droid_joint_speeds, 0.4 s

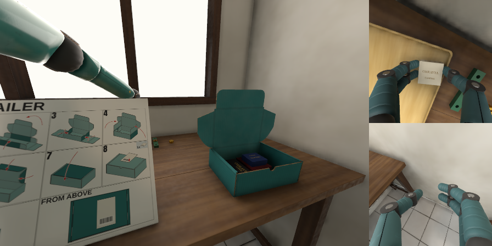R joints 46 63 -32 114 -146 69 -37, 589 -286 176, 78 0 -63, 1 -100 1, 30, tips 0 -24 145, 12 23 147, -12 23 147. L joints 69 81 -97 45 -65 60 -28, 419 712 32, 1 15 -99, 100 -6 0, 44, tips 0 32 145, 12 -29 146, -12 -30 147. Torso joints 478. Base. Head 46 14. Camera 173 67 282, 68 69 -24, 72 -70 0

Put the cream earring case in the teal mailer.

[0.00, 0.00, 0.00, 0.00, 0.00, 0.00, 0.00, 0.76, 0.000, 0.000, 0.000, 0.000, 0.000, 0.000, 0.000, 0.000, 0.000, 0.30, 0.26, -0.03, 0.49, -0.25, 0.15, 0.32, 0.77, 0.000, -0.008, -0.001, 0.000, 0.008, -0.002, 0.000, 0.008, -0.001, 0.001, 0.000, 0.000, 0.000, 0.00, 0.00]
